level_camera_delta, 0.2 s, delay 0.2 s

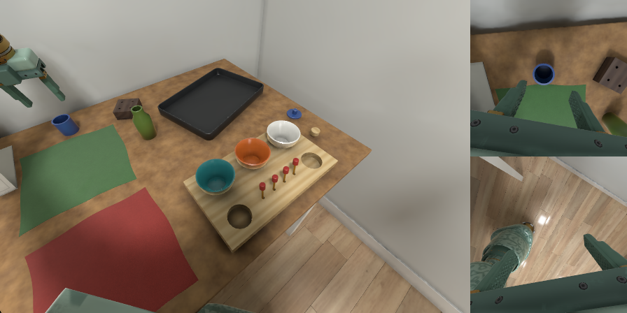R 505 177 17, 0 100 0, 98 0 -20, 110. L -524 314 452, -3 99 12, 94 -1 35, 70. Base. Head 11 51. Camera 443, 0 78 62, 100 0 0

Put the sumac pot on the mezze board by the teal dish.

R500500500 L489536505501500501500 B500500500
